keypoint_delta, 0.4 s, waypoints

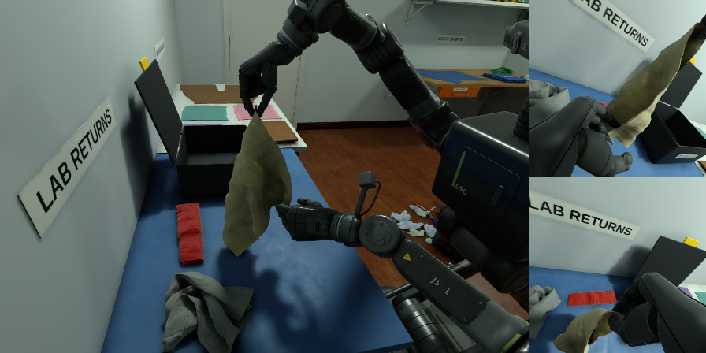R -7 192 561, -1 98 -18, -95 5 29, 0, tips 15 41 123, 16 55 124, 6 45 63, -10 43 56, -22 42 51. L 82 393 511, -23 34 91, 97 0 24, 22, tips 15 -21 124, 15 -73 125, 6 -43 74, -10 -40 66, -22 -39 59. Base. Camera 577, 3 53 84, 100 -5 0

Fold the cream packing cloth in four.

R500500500t501512495i502488495m500499501r500500500l500500500 L499502505500499500500499500t500500500i500500500m500500500r500500500l500499500
